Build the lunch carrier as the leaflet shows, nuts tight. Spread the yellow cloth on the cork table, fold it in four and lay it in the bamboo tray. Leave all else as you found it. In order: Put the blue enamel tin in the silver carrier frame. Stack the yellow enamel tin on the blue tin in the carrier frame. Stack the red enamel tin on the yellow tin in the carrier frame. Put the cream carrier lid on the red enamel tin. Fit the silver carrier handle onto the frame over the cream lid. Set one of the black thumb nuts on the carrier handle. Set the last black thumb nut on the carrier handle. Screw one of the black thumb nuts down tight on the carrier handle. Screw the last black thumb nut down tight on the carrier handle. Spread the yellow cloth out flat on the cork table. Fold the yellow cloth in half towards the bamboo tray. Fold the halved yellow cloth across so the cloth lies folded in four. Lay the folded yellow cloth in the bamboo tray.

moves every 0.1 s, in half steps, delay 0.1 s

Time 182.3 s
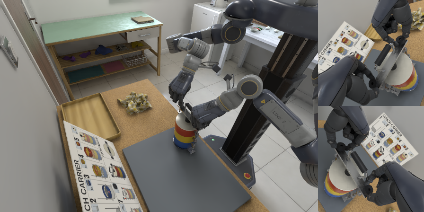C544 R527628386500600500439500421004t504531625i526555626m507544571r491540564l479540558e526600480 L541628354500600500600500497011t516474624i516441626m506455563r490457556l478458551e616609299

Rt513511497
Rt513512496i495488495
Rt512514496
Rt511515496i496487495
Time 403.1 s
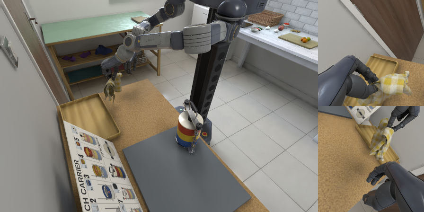C544 R459650485500600500450500413029t515525624i523569625m507569626r490541566l479539560e479611585 L438629435487599496599513495000t514467626i525452625m508451626r490457556l478458551e535560393

R494490508500504500500 L490494459496468520500
R492490509 L490494459499468522500
R492490507500502500500 L490494457497468522500
R494492506500502500500 L488496460496470520500
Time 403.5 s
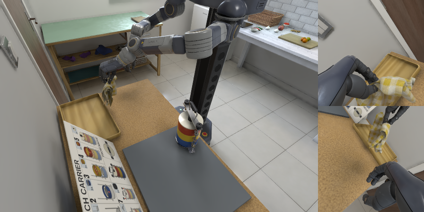C544 R456647487500600500448500415029t515525624i523569625m507569626r490541566l479539560e479610587 L435628424472595489593530521000t514467626i525452625m509450626r490457556l478458551e537563392

R496492506500502500500 L487496462496470520500e489532506
R496492506500502500500 L483498463496470520500e484528510
R494492506500504500500 L479500463496472520500e482532515
R494492506 L467506458494482519500e484536514
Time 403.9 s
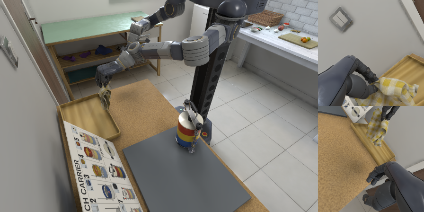C544 R455646488500600500447500415029t515525624i523569625m507569626r490541566l479539560e479609588 L431627415462590479581543540000t514466626i525452625m509450626r490457556l478458551e535570392

R496492506 L456510456493492517500e485530513
R495494504500502500500 L450514458492498515500e479530520
R497494503 L448514465492500513500e480528522
R495492504500502500500 L452514470494500513500e479528524
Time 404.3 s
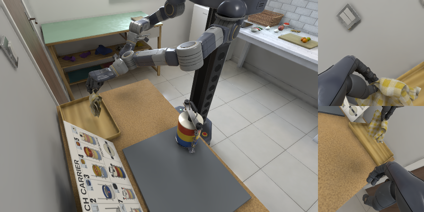C544 R454645489500600500445500416029t515525624i523569625m507569626r490541566l479539560e479608588 L422629407454585473573553542000t514466626i525452625m509450626r490457556l478458551e532577395

R496494506 L458514476495500510500e475528527
R497494503501502502500 L463512479495500510500e479524526
R497494503 L470510480494500508500
R497492503500502500500 L475508483496500508500
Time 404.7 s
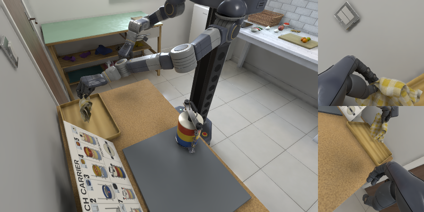C544 R452643490500600500444500417029t515525624i523569625m507569626r490541566l479539560e479607589 L411633400447579469568561540000t514466626i525452625m509450626r490457556l478458551e527582401

R497494503 L481504487498500507500
L492502494
hold
hold
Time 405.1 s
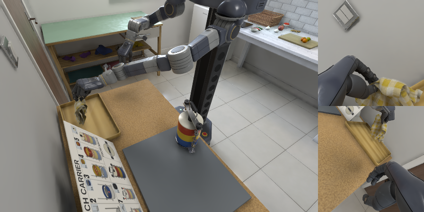C544 R451643491500600500443500418029t515525624i523569625m507569626r490541566l479539560e479607589 L407634398445577468566564539000t514466626i525452625m509450626r490457556l478458551e525585404

hold
L502498499
hold
R504500499
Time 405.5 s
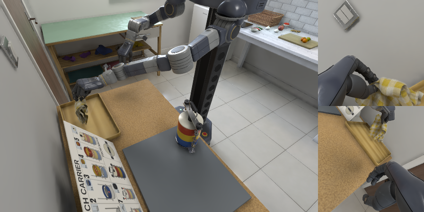C544 R451643491500600500443500418029t515525624i523569625m507569626r490541566l479539560e479607589 L407634398445577468566564539000t514466626i525452625m509450626r490457556l478458551e525585404

hold
hold
hold
R502498499
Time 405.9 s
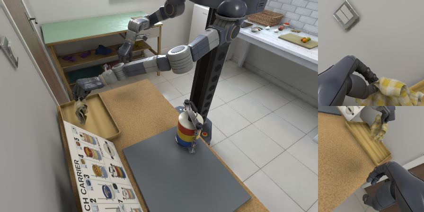C544 R451643491500600500443500418029t515525624i523569625m507569626r490541566l479539560e479607589 L407634398445577468566564539000t514466626i525452625m509450626r490457556l478458551e524585404

hold
hold
hold
hold
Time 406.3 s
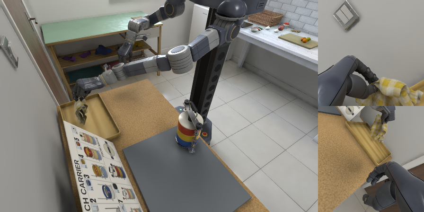C544 R451643491500600500443500418029t515525624i523569625m507569626r490541566l479539560e479607589 L407634398445577468566564539000t514466626i525452625m509450626r490457556l478458551e524585404

hold
hold
hold
hold
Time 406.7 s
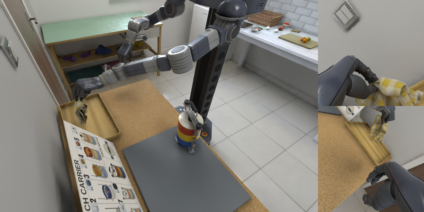C544 R451643491500600500443500418029t515525624i523569625m507569626r490541566l479539560e479607589 L407634398445577468566564539000t514466626i525452625m509450626r490457556l478458551e524585404

hold
hold
L501498497
L496498487
L490498478499500503500
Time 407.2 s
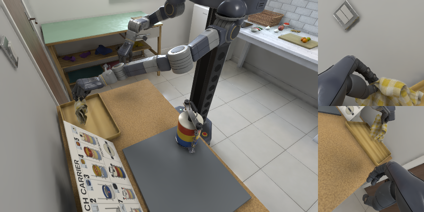C544 R451643491500600500443500418029t515525624i523569625m507569626r490541566l479539560e479607589 L406634398445577468566564539000t514466626i525452625m509450626r490457556l478458551e524585404

L486498471
L483500470499500503500
L483498468499500503500
L483500468499500503500
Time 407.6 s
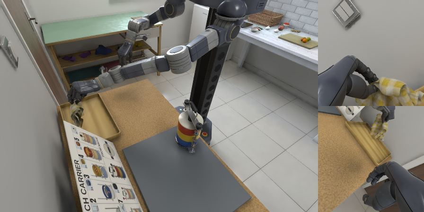C544 R451643491500600500443500418029t515525624i523569625m507569626r490541566l479539560e479607589 L403634392444576467565565538000t514466626i525452625m509450626r490457556l478458551e523586406

L482508472499500503500
L486518484499500503500
L491524503
L492526522
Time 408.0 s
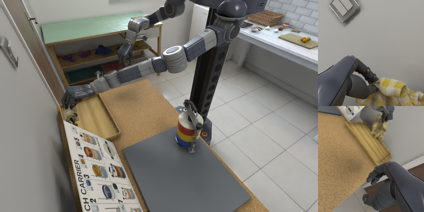C544 R451643491500600500443500418029t515525624i523569625m507569626r490541566l479539560e479607589 L399636386443575467565566538000t514466626i525452625m509450626r490457556l478458551e520589412

L493522534500500500500
L493518536
L493518536
L495518535501500497500
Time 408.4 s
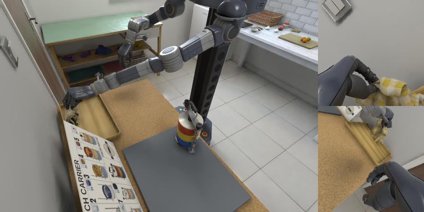C544 R451643491500600500443500418029t515525624i523569625m507569626r490541566l479539560e479607589 L396642392443575466565566538000t514466626i525452625m509450626r490457556l478458551e516593420

L506522530504500492500
L515528520507500489500
L525530511508500487500e506498485
L530528509509500484500
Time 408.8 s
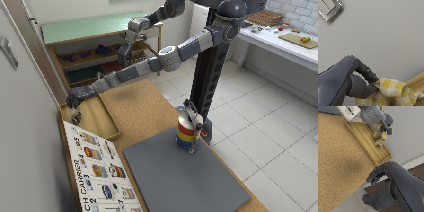C544 R451643491500600500443500418029t515525624i523569625m507569626r490541566l479539560e479607589 L396648399446578469568562539000t514466626i525452625m509450626r490457556l478458551e515595424

L532524508511500482500
L533526510511500482500
L533526510509500484500
L533526510509500484500
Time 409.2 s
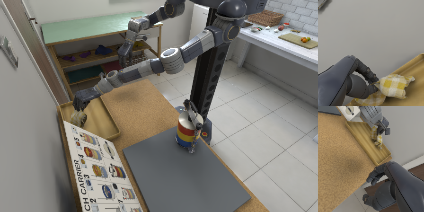C544 R451643491500600500443500418029t515525624i523569625m507569626r490541566l479539560e479607589 L402654401457587475575550544000t514467626i525452625m509450626r490457556l478458551e518595418

L531526511511500484500
L530526509511500482500
L531524511509500482500
L530522509509500482500
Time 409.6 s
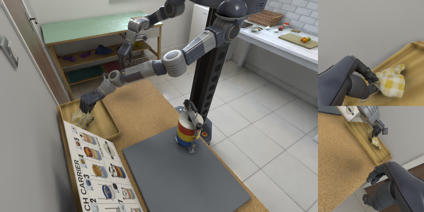C544 R451643491500600500443500418029t515525624i523569625m507569626r490541566l479539560e479607589 L408660403467592481580539547000t514467626i525452625m509450626r490457556l478458551e520595414

L528522509509500484500
L528520509509500484500
L528518507509500484500
L525516506508500487500
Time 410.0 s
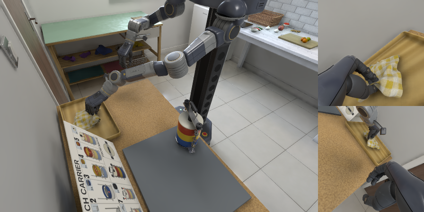C544 R451643491500600500443500418029t515525624i523569625m507569626r490541566l479539560e479607589 L414665406479597487584525549000t514467626i525453625m509450626r490457556l478458551e522596412

L524516509508500487500
L522514509508500487500
L522510508508500487500
L522510508506500487500
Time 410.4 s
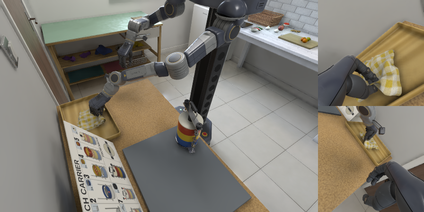C544 R451643491500600500443500418029t515525624i523569625m507569626r490541566l479539560e479607589 L420670408490599494586511550000t514467626i525453625m509450626r490457556l478458551e523597412

L519510506506500487500e496496506
L517510507507500489500
hold
L507500502
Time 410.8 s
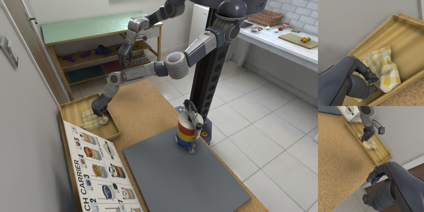C544 R451643491500600500443500418029t515525624i523569625m507569626r490541566l479539560e479607589 L424672410499600500586501550000t514467626i525453625m509450626r490457556l478458551e522597412

hold
hold
L502500499t504472490i495510496
Lt503480493i497504498m497506495r500501502l500501501
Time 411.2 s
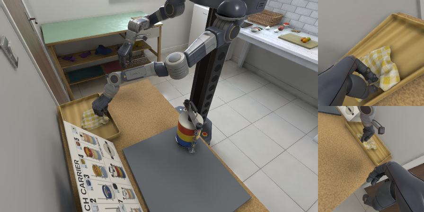C544 R451643491500600500443500418029t515525624i523569625m507569626r490541566l479539560e479607589 L425673410500600500586500550000t513467626i525453625m508450626r490457556l478458551e523597412

L502500499t502495497i499491501m499494498r500502507l501502505
Lt502506499i500488500m499484500r500502506l501502508
L502498499t502509499i501482500m499484499
Lt501511500i499485499m499487500r500500502
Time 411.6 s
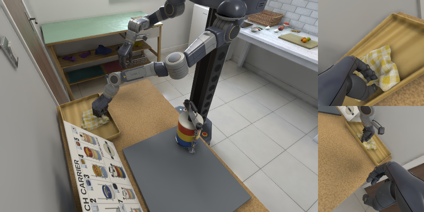C544 R451643491500600500443500418029t515525624i523569625m507569626r490541566l479539560e479607589 L424673410500600500587500550005t515464624i524446625m507444625r490459561l478460555e522597412

L499496498t500505500i499492500m499495500r500500502l500500502
L499494498t500501500m500499500
L500490500m500501500r500500502
L502486499r500500502
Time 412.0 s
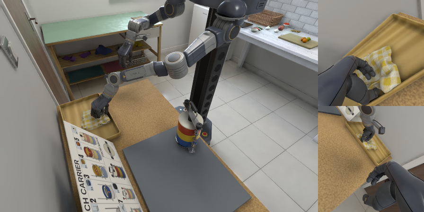C544 R451643491500600500443500418029t515525624i523569625m507569626r490541566l479539560e479607589 L424673409500600500586500550027t515474624i523432625m506432625r490459564l478461559e522597413

L504474499
L506458500
L515444501
L528438501e521466457
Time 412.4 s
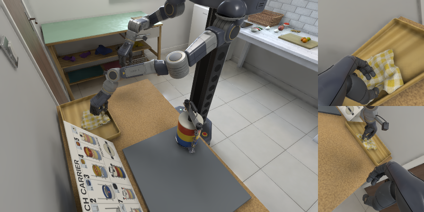C544 R451643491500600500443500418029t515525624i523569625m507569626r490541566l479539560e479607589 L424666410500600500586500550026t515474624i523433625m506433625r490460566l478461560e523594410

L552442499500506500500e541470440
L580452498499510498500e565480430
L598458496502510499500e578488430
L605462498502512499500e584488436
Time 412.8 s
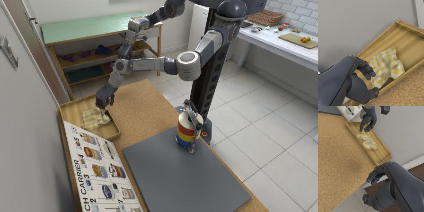C544 R451643491500600500443500418029t515525624i523569625m507569626r490541566l479539560e479607589 L434655409500600499588501547026t515474624i523433625m506433625r490460566l478461560e532589397

L607464498501512497500e588484443
L607464498501512497500e589480451
L607464498501512497500e592480459
L599466500500512500500e588482468
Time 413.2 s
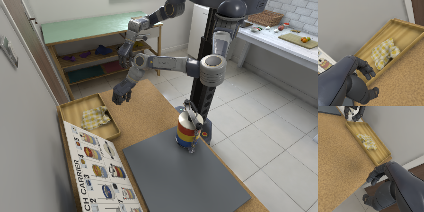C544 R451643491500600500443500418029t515525624i523569625m507569626r490541566l479539560e479607589 L457647409500600500592500540026t515474624i523433625m506433625r490460566l478461560e552585384

L561478500
L523492501
L503500501501500497500
hold
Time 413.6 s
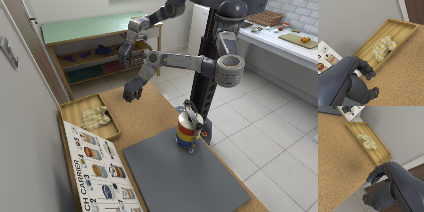C544 R451643491500600500443500418029t515525624i523569625m507569626r490541566l479539560e479607588 L471642409499600500594501535026t515474624i523433625m506433625r490460566l478461560e565583380

R499500498t500504500i500496500m500495500 L498500501t500497500i501503500m500504500
R492498482499500503500t500505500i500495500m500494500 L487498494499504503500t500496500i501504500
R479500463497498505500t500505500i500495500m500494500 L473500490496506506500i500504500m500504500
R468502450496496508500t500505500i500495500m500494500 L463502485494506506500t500497500i500504500m500505500
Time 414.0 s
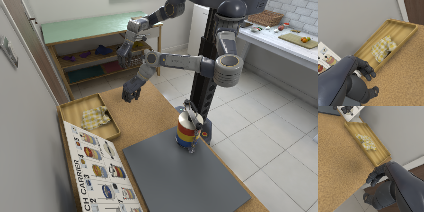C544 R450643488499600499443499418021t515528624i523565625m507565626r490541566l479539560e477607587 L468642408499600499594501533020t516471624i524436625m506436625r490460566l478461560e564583380

R462502443497496509500t500504500i500495500m500494500e463496453 L457502485494508506500t499497500i500504500
R457500436495494510500t500504500i500495500m500494500e459492448 L455502486494510508500t499497500i500504500m500505500
R455500431495494510500t500505500i500495500m500494500e462494443 L454502484492510509500t500497500i500505500m500505500
R454502427495494510500t500505500i500495500m500494500e464496438 L449502481493510511500t500496500i500505500m500505500
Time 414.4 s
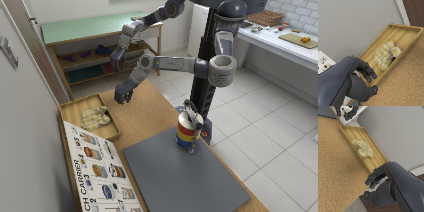C544 R440643474493600497447493415010t515533624i524559626m507558626r490541566l479539560e469607577 L458643404494600495596507527012t515467624i524440625m506442625r490460566l478461560e560583381

R452502426494494513500t500505500i500495500m500494500e468496437 L445502481493510511500i500505500m500505500
R452502426494496513500t500505500i500494500m500495499e472496436 L444504479491510511500t500496500i500505500m500505500
R452502426494496513500t500505500i500495500e474492435 L442502479491512511500t500496500i500505500m500504500
R450502426494494513500t500505500 L444502479491512510500t500496500i500504500
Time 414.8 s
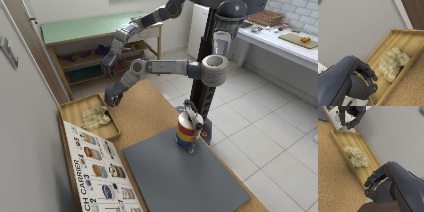C544 R429644458485599493451486414000t515539625i524553626m507551626r490541566l479539560e462605563 L445644399486598490597516519001t515463624i524446626m506448625r490460566l478461560e553585384

R452502427495494510500t500505499i499497499m499498499r500500499l500500499 L447502480492510509500t500496500
R452500427495494510500t500508497i499495498m499496498r500500497l500500498 L447502482493510511500t500496500e466502518
R452500426494494513500t500505498i499496499m500497499l500500497 L449502481493510511500t500499500i499501500m500501500e464498518
R453502429494496513500t500504498i500498499m500498499r500500497 L454500482492510509500t500495499i499503499m500503499r500500499l501500499
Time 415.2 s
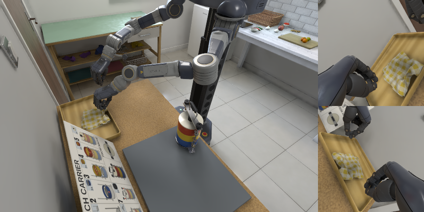C544 R420645443479597489456481412000t515542625i523551626m506550625r490541565l479539559e458603549 L434645395479597486597522511000t515460624i524449626m506449625r490460566l478461560e546585387

R454502433493496511500r500500497l500500498 L459500484492508509500t501491497i498506498m499505498r500500497l501500497
R459500440495496510500t500503499l500501498 L466500488494506508500t501490497
R463500447495496510500t501505499l500501499e500480439 L470500491496506506500t500497499i500502499m500502499r500500497
R470500455496496508500 L472500491496506506500r500500497l500500498
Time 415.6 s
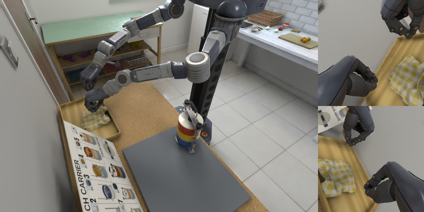C544 R408645426472595485461474412000t514540624i523548625m506550625r491541561l479540556e457600534 L424645391472595483596529503000t515458624i523450625m506450625r490460563l479461557e540586391

R475500464496496506500t501505499 L476500491496506506500r500499498
R479500469496498506500t501504499r499500501 L481502494497504505500r500499498l500499498
R483498476497498505500i500501500m500499500l500499501 L484500495497502503500
R494498487r500500502 L491498499497502503500
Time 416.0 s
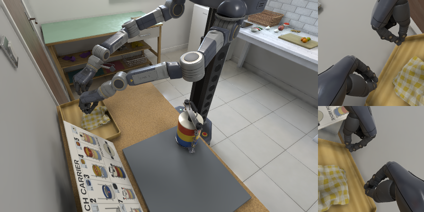C544 R403646419469593482464470411000t514540625i523548625m506550625r490541561l479540555e458597523 L418646389469593482595531499000t515459624i524450625m506450625r490459561l479460555e535587394

R499498498
Rr500500501l501500501
Ri501502500 Lr500500501
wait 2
R503500503t500503499
R504500505r500500501l500500501 L503498508
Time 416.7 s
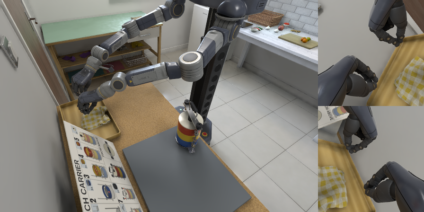C544 R401646417468593481465470411000t515540625i523548625m506550625r490541563l479539557e458597521 L417646388467593481594533497000t515459624i524450625m506450625r490459561l479460555e534587395

hold
hold
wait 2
L505500503
R503508503e501510496 L503510503e495510504
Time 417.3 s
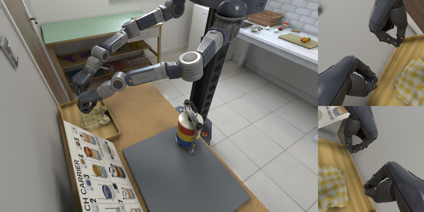C544 R402646417468593481465470411000t514540625i523548625m506550625r490541564l479539558e458597521 L417646389467593481594533497000t515459624i524450625m506450625r490459561l479460555e534587395

R503526503e501526496 L503526503e495526504
R503542501e503540495 L503540503e495540504
R503550501e504546492 L503550501e496550506
R503546501e504544494 L503546501e496548506
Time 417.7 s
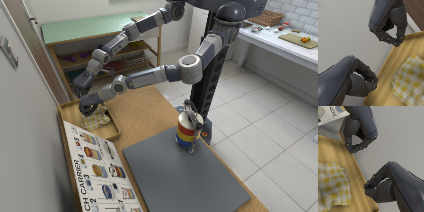C544 R402651417468593481465470411000t514540625i523548625m506550625r490541564l479539558e458602521 L417652389468593481595533497000t515459624i524450625m506450625r490459561l479460555e534592395

R503536501t501504499i500501500e501540496 L503536503e497542503
R504536501e501540496 L503536503e497542503
R505538503e501542496 L505538503e497544503
R503530503e499538498 L503530503e498540501
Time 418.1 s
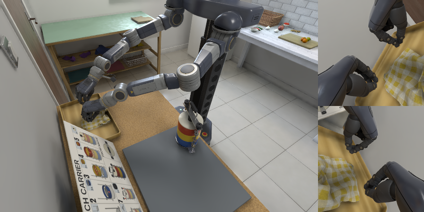C544 R402661417468593481465470411000t514540625i523548625m506550625r490541564l479539558e459611521 L417661389467593481594533497000t515459624i524450625m506450625r490459561l479460555e534601396

R503514501e499524498 L503514503e498526501
R503502501i500502500
L503496503500500500500
hold
